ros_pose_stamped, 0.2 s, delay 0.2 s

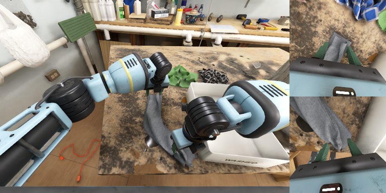R 325 -142 57, 0 0 -100, 29 -96 0, 60. L 604 -51 61, 25 3 -97, 14 -99 1, 59. Base. Head 0 47. Camera 185 0 482, 68 0 -73, 0 -100 0
right_pose: {position: {x: 0.3249, y: -0.1424, z: 0.0573}, orientation: {x: 0.990, y: 0.144, z: 0.001, w: 0.002}}
right_gripper: {position: 0.0597}
left_pose: {position: {x: 0.6043, y: -0.0505, z: 0.0609}, orientation: {x: -0.989, y: -0.070, z: -0.129, w: 0.007}}
left_gripper: {position: 0.0595}
base: {forward: 0.0000, left: 0.0000, turn_left: 0.000}
head: {pan: -0.001, tilt: 0.821}

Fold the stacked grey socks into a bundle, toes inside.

right_pose: {position: {x: 0.3301, y: -0.1555, z: 0.1079}, orientation: {x: 0.990, y: 0.139, z: 0.002, w: -0.002}}
left_pose: {position: {x: 0.6006, y: -0.0329, z: 0.1147}, orientation: {x: -0.989, y: -0.067, z: -0.130, w: 0.010}}
base: {forward: -0.0001, left: 0.0000, turn_left: 0.000}
head: {pan: 0.000, tilt: 0.823}
